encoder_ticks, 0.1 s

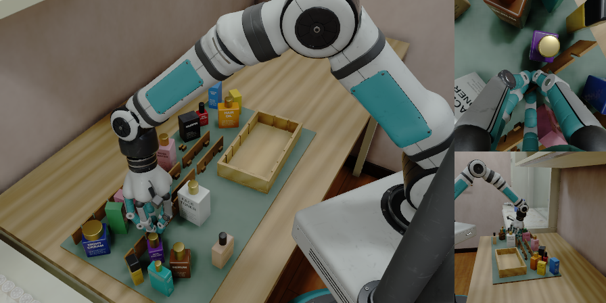R joints -51 37 97 18 57 5, 337 447 811, -32 3 -95, 79 56 -24, 14, tips 0 -10 148, 9 -2 149, 9 14 147, -10 15 147, -8 -2 149. Torso joints 581. Base. Camera -215 538 1545, 66 -31 -69, -42 -91 1
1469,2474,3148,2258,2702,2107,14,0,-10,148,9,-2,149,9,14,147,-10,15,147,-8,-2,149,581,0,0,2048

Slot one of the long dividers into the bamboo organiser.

1477,2452,3142,2251,2730,2111,0,0,-5,145,2,-1,144,7,9,144,-8,11,144,-2,0,144,581,0,0,2048
